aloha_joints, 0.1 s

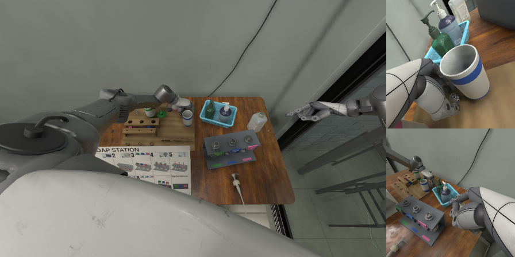R joints 35 44 -21 85 93 -84 -9, 618 -262 300, -47 33 -82, 68 73 -10, 0, tips 27 85 103, 30 114 134, 5 43 70, -11 40 63. L joints 43 37 -82 33 -29 35 87, 667 294 32, -4 -4 -100, -63 78 0, 28, tips 15 -28 134, 26 -73 135, 7 -73 135, -11 -43 72. Torso joints 913. Base. Head 22 58. Camera 121 25 846, 49 20 -85, 37 -93 0
[0.747, 0.640, -1.434, 0.584, -0.509, 0.606, 1.512, 0.27, 0.015, -0.028, 0.134, 0.026, -0.073, 0.135, 0.007, -0.073, 0.135, -0.011, -0.043, 0.072, 0.617, 0.772, -0.364, 1.482, 1.621, -1.460, -0.155, 0.00, 0.027, 0.085, 0.103, 0.030, 0.114, 0.134, 0.005, 0.043, 0.070, -0.011, 0.040, 0.063, 0.913, 0.000, 0.000, 0.000, 0.382, 1.014]

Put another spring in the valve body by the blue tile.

[0.747, 0.638, -1.434, 0.582, -0.510, 0.605, 1.512, 0.23, 0.015, -0.032, 0.134, 0.026, -0.069, 0.135, 0.007, -0.068, 0.135, -0.011, -0.043, 0.072, 0.617, 0.772, -0.364, 1.481, 1.621, -1.460, -0.155, 0.00, 0.027, 0.086, 0.102, 0.031, 0.118, 0.132, 0.006, 0.043, 0.070, -0.011, 0.040, 0.064, 0.913, 0.000, 0.000, 0.000, 0.381, 1.014]
